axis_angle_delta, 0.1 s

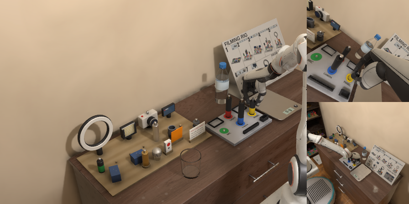R 556 -357 886, -1 0 -100, 100 1 -1, 5, tips 13 48 176, 30 86 178, 10 63 98, -14 59 88, -31 57 79. Base. Camera -320 829 1862, 67 -49 -55, -62 -78 -7

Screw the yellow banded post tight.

position: -0.1 0.0 0.0; rotation: -0.48 0.49 -0.73 0.1; gripper: 0.0; thumb: 1.1 0.7 -0.2; index: -0.6 -0.7 -0.3; middle: 0.0 0.0 -0.1; ring: 0.0 0.0 0.0; little: 0.1 0.1 0.0
base: 0.0 0.0 0.0
